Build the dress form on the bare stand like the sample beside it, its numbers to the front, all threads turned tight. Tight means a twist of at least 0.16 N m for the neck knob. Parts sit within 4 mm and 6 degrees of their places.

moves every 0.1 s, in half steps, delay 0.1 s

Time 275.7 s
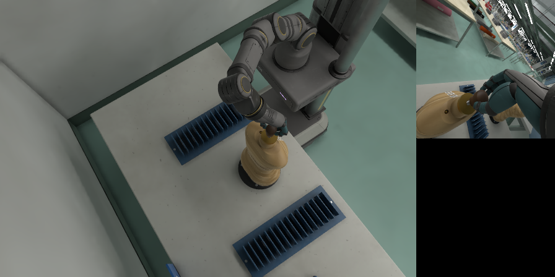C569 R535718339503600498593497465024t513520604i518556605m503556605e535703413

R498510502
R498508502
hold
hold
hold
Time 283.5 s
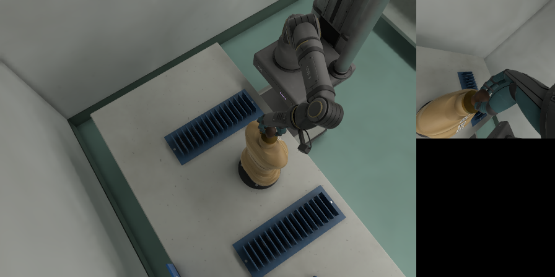C569 R534723339500600500409500542024t512521605i518557605m503557605e559697406

hold
R500496502500488500500t503515496i499490497m501495498
R500496500498472500500t500499500i500499500m500499500
R498496500498438498500i500501500m500501500
R498496500498406498500t499498500i500501500m500502500
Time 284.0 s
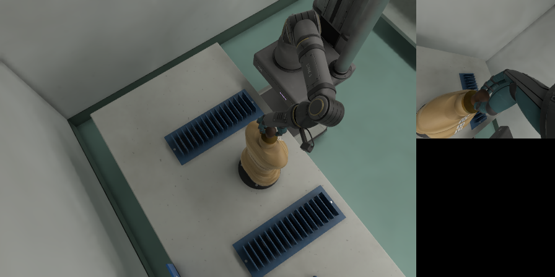C569 R534722339500600500405500533027t512519605i518558606m503558606e559696408

R502498502500384500500t500499500i500502500m500502500
R501498504500378500500t500498500i500503500m500503500
R501500504500378500500t500497500
R500500502498378500500m500501500
R500498502498378500500t500499500
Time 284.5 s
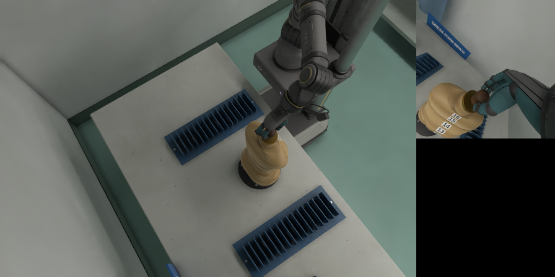C569 R535722339500600501416501446033t512516605i518561606m503562606e562684431

R498496502498378500500t501501500
R496496501498376498500m501500500
R496498501498376498500t501502500
R496498501498376498500
R498498502498376498500
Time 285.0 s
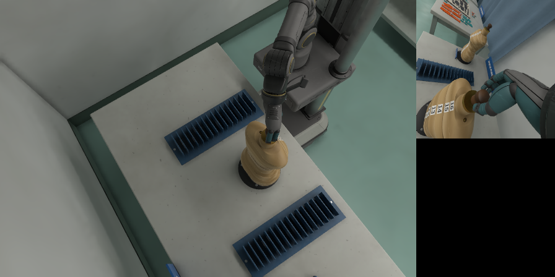C569 R535722339500600501497501400032t513517605i518561606m503562606e564682438

R498498502498376498500
R496498501498376498500
R498500502500376498500
R496500501500384498500
R495502503500420498500
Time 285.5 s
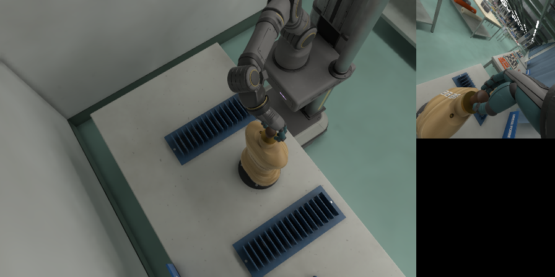C569 R535722339499600500581500441032t513517605i518561606m504562606e546690424

hold
hold
R500500502502498500500
hold
hold
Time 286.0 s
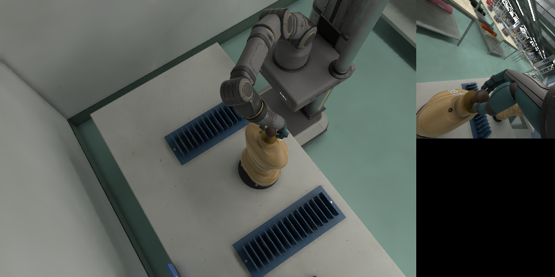C569 R535722340500600500593500464032t513517605i518561606m504562606e540698415

hold
R499500504500502500500t500504500i500496500m500496500
R499500504500506500500t500506500i500494500m500494500
R500500502500510500500t500501500i500494500
R500500502500520500500t500502499i500498499m500499499
R500498500500554500500t501512497i500493498m500497498
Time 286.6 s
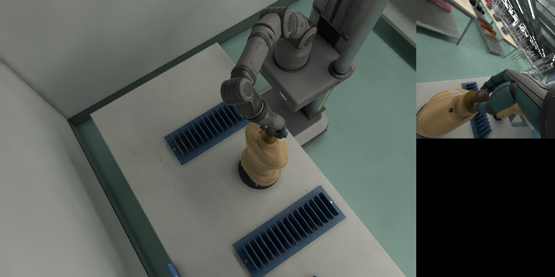C569 R535722340500600500592500462027t512518605i518558606m504558606e540698415

R500498502500590500500t502524493i499488496m500494497
R500498502500616500500t504530490i499483495m500491497
R500498500498624500500i499483494
R500498500498624500500
R500498500500624500500
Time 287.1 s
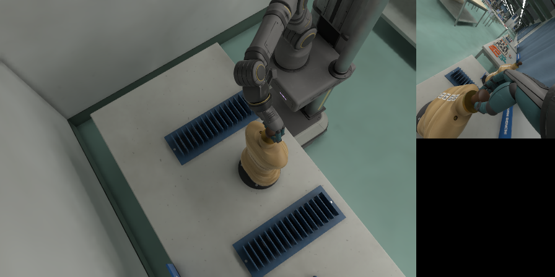C569 R535723340500600501548501412024t511520604i518557605m503558605e553686431

R500498500500622500500
R498498500500624500500
R498498500500622502500
R498498498500624502500
R498498498500624502500
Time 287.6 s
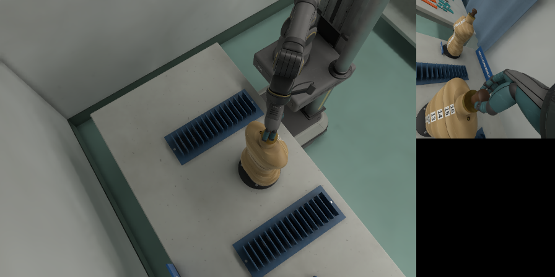C569 R535723339501600500454501411024t512521604i518558605m503558605e566682439

R496498499500626502500
R496498499500624502500
R496498499502626502500
R496498501502626500500
R496498501502618500500
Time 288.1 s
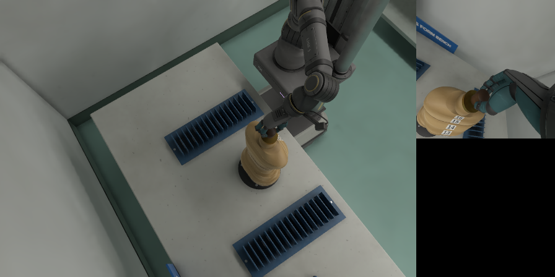C569 R535723339501600500401501488024t512521604i518557605m503558605e560687423

R497498504502580502500
R499498504502540502500
hold
hold
hold
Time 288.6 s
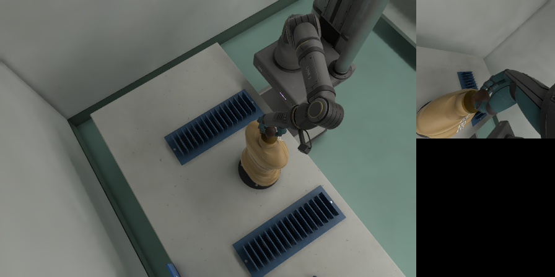C569 R535723339500600500410500543024t512521605i518557605m503558605e559697406

R498498502500488498500t502514496i499491497m501495498
R498498500500472498500t499500500i500499500m500499500
R498498500498438498500t500499500i500501500m500501500
R498498500498406500500t500499500i500502500m500502500
R500498502498384500500t500499500i500502500m500502500
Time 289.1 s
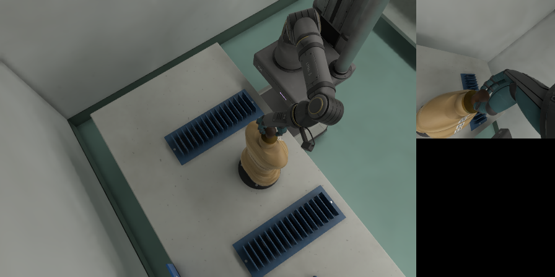C569 R534723339501600500404501527027t512519605i518558605m503559606e559694411

R501498504500378500500t499498500i500503500m500503500
R501498504500376500500i500501500m500502500
R502500502498376500500i500501500m500501500
R500498502498378500500
R498498502498378498500
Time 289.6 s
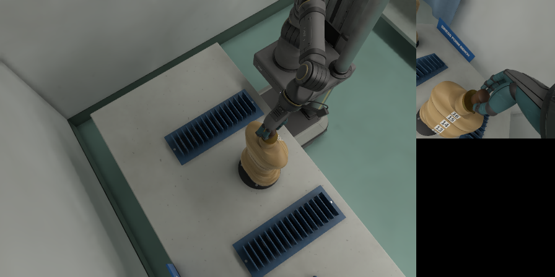C569 R535723339501600501422501437032t512517605i518561605m503562605e564683435

R496496501498378498500
R496496501496376497500
R496496499496376497500
R498498500496376497500
R498498500498376498500t500501500i499500500e401536443
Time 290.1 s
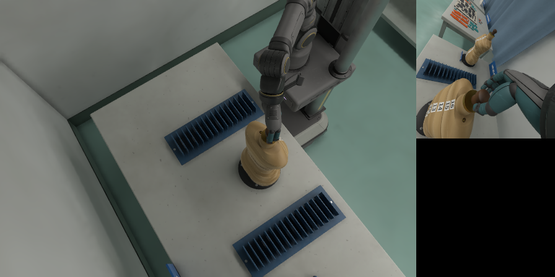C569 R535723340500600501507501400032t512517605i518561605m503562605e562683436

R498498502498376498500
R495498503498376498500
R495500503500384498500
R495502503500420498500t500501499
hold
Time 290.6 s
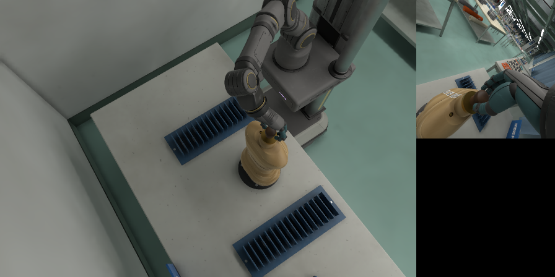C569 R535722340500600499586499449032t512517605i518561605m503562605e541695420

R497502504502490500500
R500500502
hold
R500498500500500500500
Rt500502501i500497500m500497500
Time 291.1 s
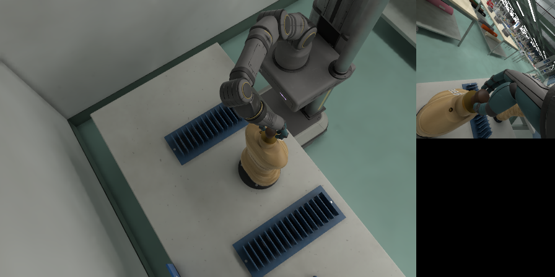C569 R535723340501600500594500465032t513518604i517561605m503562605e538700414

R500498502500502500500t500504501i500495500m500494500
R500500502500506500500t500504500i500495500
R500500502500510500500t500499500i500497500m500494500
R500500502500520500500t501507498i500496499m501498499
R500500500500554500500t502518495i500491497m501496498
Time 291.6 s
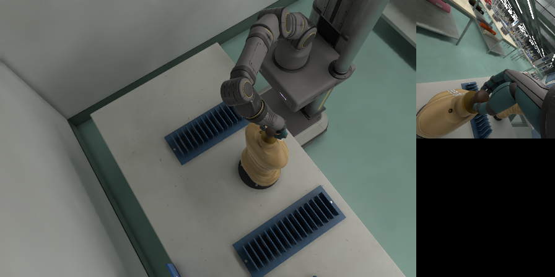C569 R535723340500600500592500461028t512517605i518558606m503557606e539699415

R500498500500592502500t503528491i500485495m501493497
R500498500500616502500t503529490i499484495m500492497
R500498500498622500500m500491497
R500498500498624500500
R498500500500624500500t505528491
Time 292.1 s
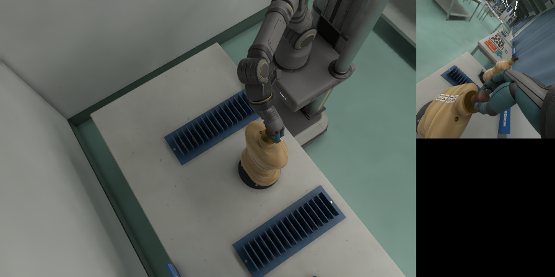C569 R535723339500600500540500408024t511520604i518556605m503557605e552686431

R498500500500624500500
R498500500500622500500
R498500500500622502500
R498500498500622502500
R498498498500624502500i499482494m501489496
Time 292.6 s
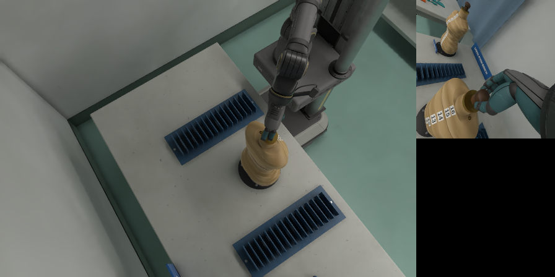C569 R535723339501600500446501416024t512521604i518557605m503558606e566682439

R496498499500626500500
R496498499500626500500
R496498499502626500500
R496498499502624502500
R498498502502618502500
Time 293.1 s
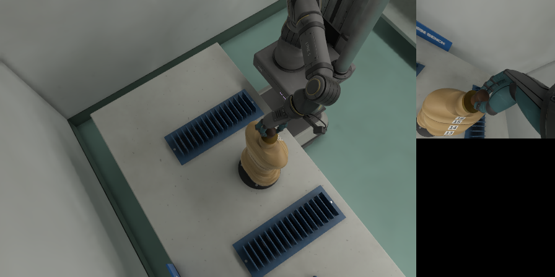C569 R535723339501600499400501498024t512521605i518557605m503558606e559687423

R500500502502582502500
hold
hold
hold
R500500502502490498500t504518495i499489497m500493498
